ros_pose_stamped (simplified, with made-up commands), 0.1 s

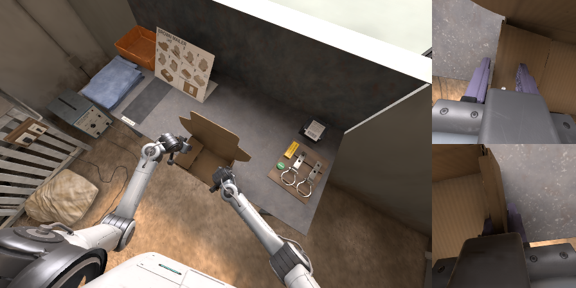R 403 22 824, 32 -7 -95, -20 -98 0, 13. L 456 276 892, 34 -6 -94, -20 -98 0, 41. Base. Camera 213 19 1730, 34 12 -93, 34 -94 0
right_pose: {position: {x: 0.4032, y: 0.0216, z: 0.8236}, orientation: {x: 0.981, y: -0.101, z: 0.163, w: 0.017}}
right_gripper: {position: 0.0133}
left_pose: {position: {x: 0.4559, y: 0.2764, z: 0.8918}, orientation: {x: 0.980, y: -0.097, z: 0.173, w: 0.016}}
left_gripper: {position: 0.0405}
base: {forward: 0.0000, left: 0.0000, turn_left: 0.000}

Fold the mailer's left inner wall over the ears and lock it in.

right_pose: {position: {x: 0.4005, y: 0.0211, z: 0.8184}, orientation: {x: 0.980, y: -0.098, z: 0.173, w: 0.018}}
right_gripper: {position: 0.0042}
left_pose: {position: {x: 0.4539, y: 0.2766, z: 0.8669}, orientation: {x: 0.982, y: -0.097, z: 0.163, w: 0.016}}
left_gripper: {position: 0.0412}
base: {forward: -0.0001, left: 0.0001, turn_left: 0.000}
